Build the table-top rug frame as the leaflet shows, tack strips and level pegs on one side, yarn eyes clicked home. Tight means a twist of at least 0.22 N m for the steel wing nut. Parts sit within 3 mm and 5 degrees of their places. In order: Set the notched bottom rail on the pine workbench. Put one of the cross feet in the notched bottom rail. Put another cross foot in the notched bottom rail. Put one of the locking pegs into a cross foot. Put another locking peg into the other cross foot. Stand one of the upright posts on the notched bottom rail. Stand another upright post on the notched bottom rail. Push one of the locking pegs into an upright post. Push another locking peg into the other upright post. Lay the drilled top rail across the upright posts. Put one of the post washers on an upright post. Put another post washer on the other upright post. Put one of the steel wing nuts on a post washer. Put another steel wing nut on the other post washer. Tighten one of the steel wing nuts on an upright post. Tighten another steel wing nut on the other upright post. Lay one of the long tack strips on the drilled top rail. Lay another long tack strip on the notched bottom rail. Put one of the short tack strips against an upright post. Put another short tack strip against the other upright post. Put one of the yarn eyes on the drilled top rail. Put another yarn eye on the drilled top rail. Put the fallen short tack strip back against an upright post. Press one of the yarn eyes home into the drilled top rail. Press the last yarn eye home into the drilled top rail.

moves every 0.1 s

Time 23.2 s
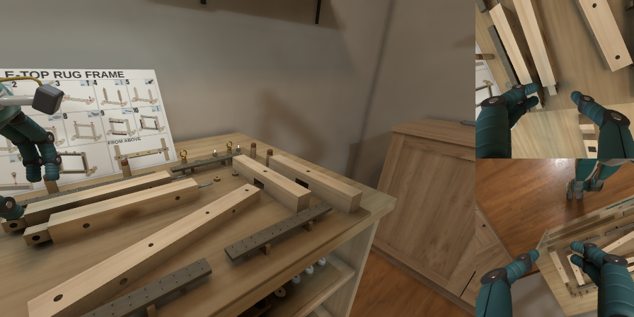C522 R558480297500600500402500478048t500467646i512532646m488532646e620444273 L434533310495597524519525405050t500534645i512467646m488467646e385442246 E487522

B498469438
B498473444
B498477453
B499482464
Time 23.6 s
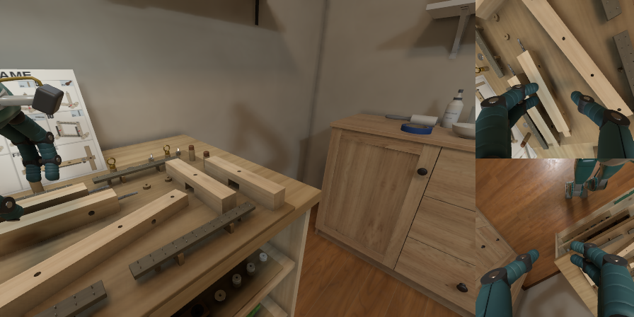C522 R558480297500600500402500478048t500467646i512532646m488532646e624444271 L434533310495597524519525405050t500534645i512467646m488467646e388442249 E487522

B500487475
B500494487
hold
hold
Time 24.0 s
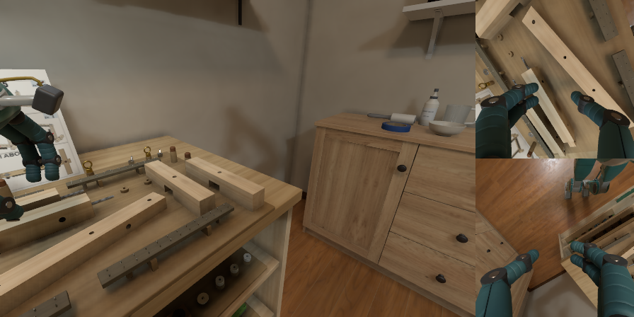C522 R558480297500600500402500478048t500467646i512532646m488532646e624444271 L434533310495597524519525405050t500534645i512467646m488467646e389442249 E487522

hold
hold
hold
hold
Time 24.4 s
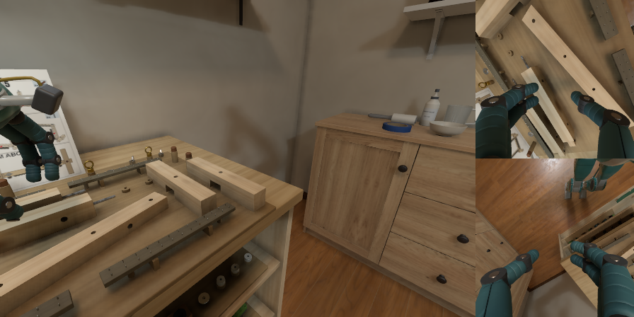C522 R558480297500600500402500478048t500467646i512532646m488532646e624444271 L434533310495597525519525405050t500534645i512467646m488467646e388442249 E487522

hold
L511502509498508501500t500499500
L525503520496516501500t500494499i500504500m500504500
L537505530494523502500t500499500i500500501m500500501
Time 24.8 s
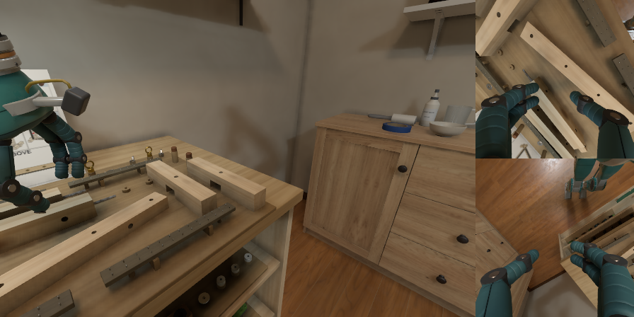C522 R558480297500600500402500478048t500467646i512532646m488532646e624444271 L439534314497597522508522403047t500532645i512468646m488468646e393443254 E487522

L543506535493529502500i500500501m500500501
L546506537492531502500
L546506537493531502500e550521535
L546506536493530502500e555522531
